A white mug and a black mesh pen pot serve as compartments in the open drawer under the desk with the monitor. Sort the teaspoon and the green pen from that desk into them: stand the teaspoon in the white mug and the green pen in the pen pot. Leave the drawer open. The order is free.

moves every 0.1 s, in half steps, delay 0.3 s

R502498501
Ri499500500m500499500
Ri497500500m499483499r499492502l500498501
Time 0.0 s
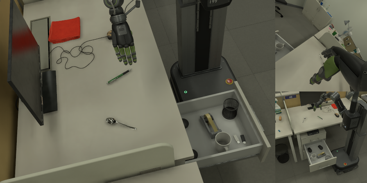C552 R466725471500600500519500402083t516498613i525600610m507602614r489602610l471598591e525649514

Ri495500500m499459487r498467499l501481506
Ri494500499m500452466r499447479l502457498
Ri495500499m500468463r500455457l503450477
Rm501488470r501479457l503467463
Rm501497489r501497473l501489470
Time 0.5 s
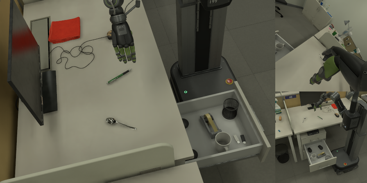C552 R466725471500600500519500402072t516498613i521600610m506572608r487579612l471586595e525649514

Rm500499495l500500485
Rm500500497
R502500501r500500499
R502510501e498510499
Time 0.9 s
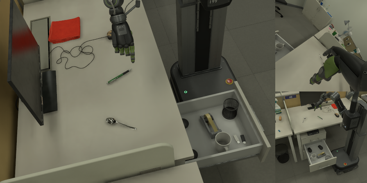C552 R466725471500600500519500402061t516498613i517600609m506550574r488546566l474544561e525649514

R502526501e498526499
R502542501e498542499
R502554501e496550498
R502558501e496552498
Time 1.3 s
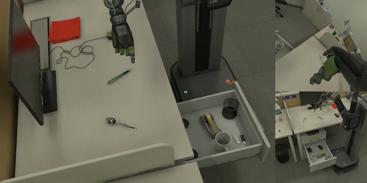C552 R466727471500600500519500402061t516498613i517600609m506550571r488546564l474544558e525649514

R502556501e496552498
R502550501e498550499
R502548501e500550500
R502546501e500550500
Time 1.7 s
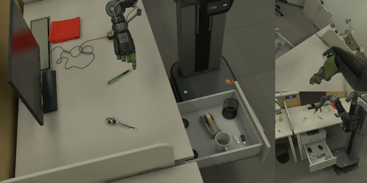C552 R466737471500600500519500402061t516498613i517600609m506550571r488546564l474544558e524658514

R502546501e500550500
R502540501e502548501
R502530501e504544502
hold
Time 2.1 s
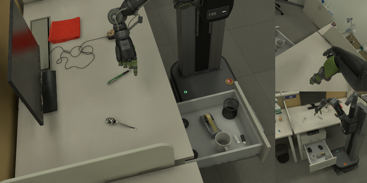C552 R466746471500600500519500402061t516498613i517600609m506550571r488546564l474544558e524667513

hold
hold
hold
hold
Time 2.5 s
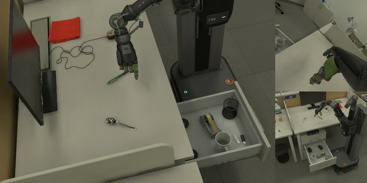C552 R466751471500600500519500402061t516498613i517600609m506550571r488546564l474544558e525675514

hold
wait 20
R490500483500506500500t500503500i499494501
R479504463502512501500t500508499i500487494
R465506439503518499500t500511495i502483488
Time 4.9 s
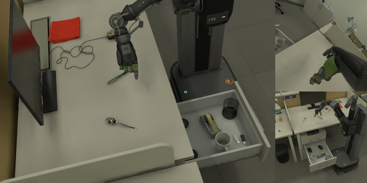C552 R466751471500600500519500402061t516498613i517600609m506550571r488546564l474544558e525675514

R457508427503522499500t501512490i502488488
R449510415500526500500t502513486i501497494
R445514409500530500500t502511492i500499500
R445516405499532502500t500513498i501489497m500500498r500500498l500500498
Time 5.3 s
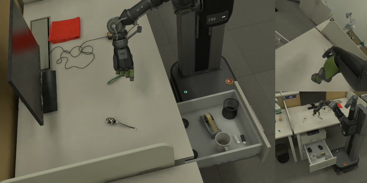C552 R461752464501600501511501401043t516508611i518583601m506550571r488546564l474544558e523677510

R443518404499534502500t500501497i500499499m500499500r500500499l500500499
R445520405498534504500t501504496i501496498
R446522407497534503500t500497496i499505501m500500501r500500501l500500501
R452524414497532503500t500498498
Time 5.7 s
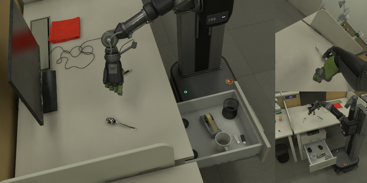C552 R451755447501600502492502400025t518522602i520576597m506550570r488546563l474544557e517685501

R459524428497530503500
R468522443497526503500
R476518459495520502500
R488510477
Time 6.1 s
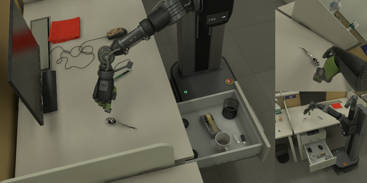C552 R441760430501600502472502404028t518521597i519580597m506550571r488546564l474544558e510697493

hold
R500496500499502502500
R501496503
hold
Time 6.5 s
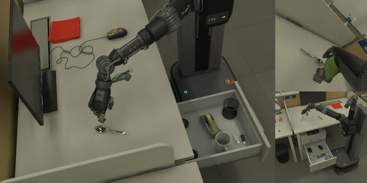C552 R437763422501600500461500408029t518520597i519580597m506550571r488546564l474544558e507706490

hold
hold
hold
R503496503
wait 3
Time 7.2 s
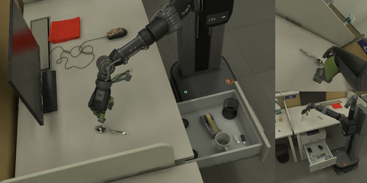C552 R437763423500600500461500408029t518520597i519580597m506550571r488546564l474544558e507706490

R509496484500494500500t500503500i500497500
R516496468500486500500t500505500i500495500
R525496452500480500500
R528496449500478500500t500504500i500496500
R528496455500480500500t500500499
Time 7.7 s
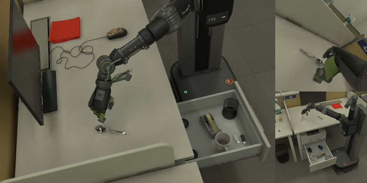C552 R437763422500600500461500408028t518520597i519580598m506550571r488546564l474544558e507706490

R523498466498484499500t501507497i501492497m500500498r500500498l500500498
R514498482t500501500i500499500m501500500r500501500l501500500
Rt501505499i501495499m500500499r500500499l500500499
Rt500498501i500504501m500500501r500500501l500500501
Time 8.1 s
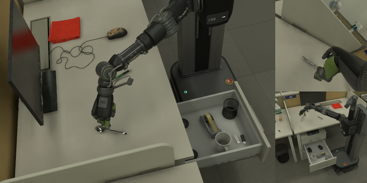C552 R442762413500600501474501403021t518525597i520575598m506550571r488546564l474544558e502711490

R501498503499500502500t500498501
Ri499504501
hold
hold
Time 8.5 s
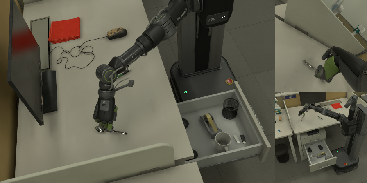C552 R443763410500600500477500403015t519529596i521571597m506550570r488546563l474544557e501713490

R500512500
R496530498500498500500
R496546498
R497552501
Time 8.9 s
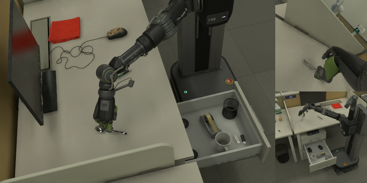C552 R443763410500600500477500403019t519527597i520574598m506550571r488546564l474544558e501713490

R500548500
R502544501
R502534501
R501528503
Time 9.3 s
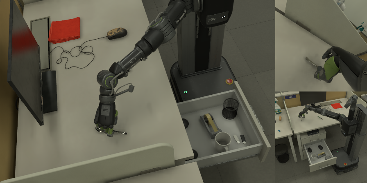C552 R442773410500600500478500402019t519527597i520574598m506550571r488546564l474544558e499718489

R501520503
R501512503
R501506503
R501506503
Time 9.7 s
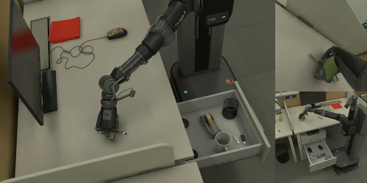C552 R442779409500600500478500402019t519527597i520574597m506550571r488546564l474544558e499721489

R501506503501500498500
Rt500499501
hold
hold
Rt500504500i501495500
